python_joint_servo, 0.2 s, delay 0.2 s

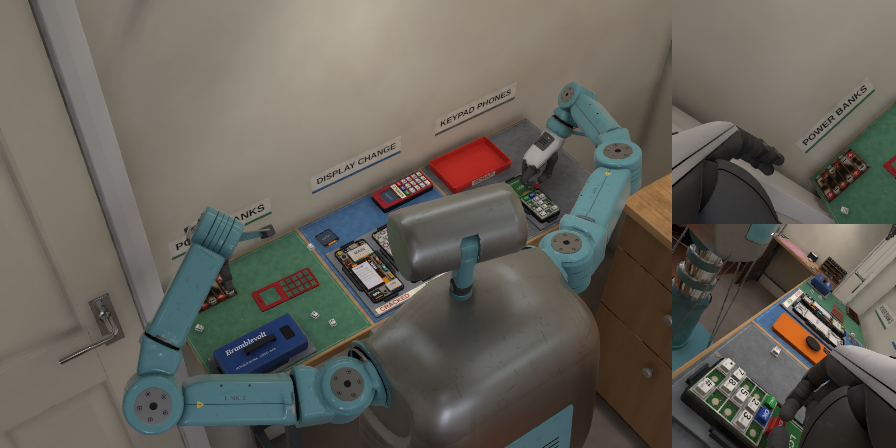R joints 91 68 -96 47 133 -97 -112, 429 -522 42, -5 6 -100, 1 100 6, 2, tips 18 34 106, 18 58 108, 6 44 63. L joints 121 69 -67 123 91 -101 52, 413 299 324, 0 0 -100, -100 0 0, 96, tips 15 12 123, 21 -106 124, 4 -106 125. Torso joints 283. Base. Camera -590 612 1551, 58 -33 -74, -53 -84 -4
right.servo_j([1.583, 1.192, -1.670, 0.821, 2.323, -1.688, -1.950])
right.gripper.move(0.002)
right.move_thumb(0.018, 0.034, 0.106)
right.move_index(0.018, 0.058, 0.108)
right.move_middle(0.006, 0.044, 0.063)
left.servo_j([2.110, 1.210, -1.165, 2.141, 1.586, -1.760, 0.915])
left.gripper.move(0.096)
left.move_thumb(0.015, 0.012, 0.123)
left.move_index(0.021, -0.106, 0.124)
left.move_middle(0.004, -0.106, 0.125)
torso.move(0.283)
base.move(0.000, 0.000, 0.000)

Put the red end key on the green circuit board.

right.servo_j([1.578, 1.192, -1.668, 0.824, 2.323, -1.682, -1.951])
right.gripper.move(0.000)
right.move_thumb(0.018, 0.039, 0.104)
right.move_index(0.019, 0.053, 0.106)
